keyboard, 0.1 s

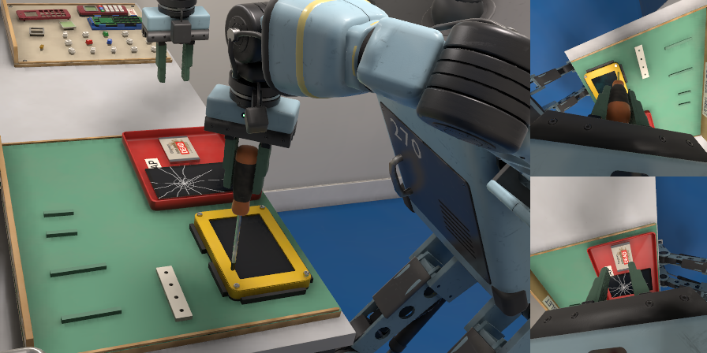R -100 545 1231, 2 100 2, 93 -2 36, 34. L 35 505 821, 0 100 -1, -98 0 21, 29. Base. Camera 708, 7 52 85, 99 -13 0

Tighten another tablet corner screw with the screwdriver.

L> x29
